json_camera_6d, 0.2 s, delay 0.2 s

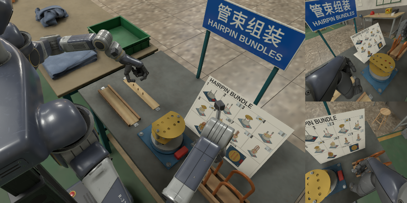R 182 160 755, -43 24 87, 87 36 33, 32, tips 15 24 124, 21 70 125, 4 73 125, -12 73 122, -28 75 109. L -68 -90 950, 13 90 42, -95 24 -22, 11, tips 18 -29 106, 18 -65 108, 6 -43 74, -10 -40 66, -22 -39 60. Base. Camera 942, 1 -66 -76
{"right": {"position": [0.182, 0.160, 0.755], "rotation": [0.239, -0.900, 0.364, 0.872, 0.364, 0.328], "gripper": 0.032, "thumb": [0.015, 0.024, 0.124], "index": [0.021, 0.070, 0.125], "middle": [0.004, 0.073, 0.125], "ring": [-0.012, 0.073, 0.122], "little": [-0.028, 0.075, 0.109]}, "left": {"position": [-0.068, -0.090, 0.950], "rotation": [0.294, 0.365, -0.883, -0.947, 0.238, -0.216], "gripper": 0.011, "thumb": [0.018, -0.029, 0.106], "index": [0.018, -0.065, 0.108], "middle": [0.006, -0.043, 0.074], "ring": [-0.010, -0.040, 0.066], "little": [-0.022, -0.039, 0.060]}, "base": [0.000, 0.000, 0.000]}

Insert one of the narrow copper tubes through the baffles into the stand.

{"right": {"position": [0.190, 0.176, 0.757], "rotation": [0.010, -0.930, 0.366, 0.964, 0.107, 0.244], "gripper": 0.036, "thumb": [0.015, 0.022, 0.124], "index": [0.021, 0.072, 0.125], "middle": [0.004, 0.072, 0.125], "ring": [-0.012, 0.073, 0.122], "little": [-0.028, 0.075, 0.109]}, "left": {"position": [-0.068, -0.090, 0.950], "rotation": [0.293, 0.369, -0.882, -0.947, 0.237, -0.215], "gripper": 0.011, "thumb": [0.018, -0.029, 0.107], "index": [0.018, -0.065, 0.108], "middle": [0.006, -0.043, 0.073], "ring": [-0.010, -0.040, 0.066], "little": [-0.021, -0.039, 0.059]}, "base": [0.000, 0.000, 0.000]}
